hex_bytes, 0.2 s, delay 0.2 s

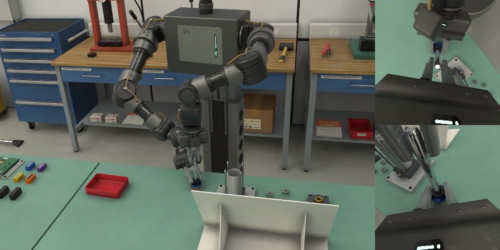R -26 975 1372, 31 50 -81, -93 0 -36, 30. L -27 877 1373, 0 100 0, 96 0 27, 19. Camera 1018, -3 47 88, 100 6 0

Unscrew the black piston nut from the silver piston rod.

800800800800800800FF28017FA80980A80B2BED3A
